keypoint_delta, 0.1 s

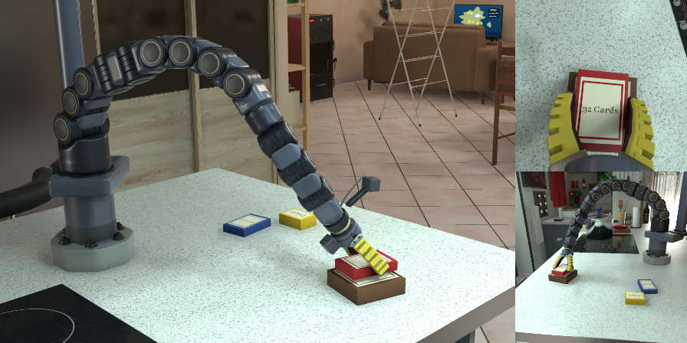R 180 500 1198, 54 80 26, 44 0 -90, 57. Camera 1455, -1 27 96, 100 3 0

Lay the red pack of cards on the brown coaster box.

R502507498504500490496500508
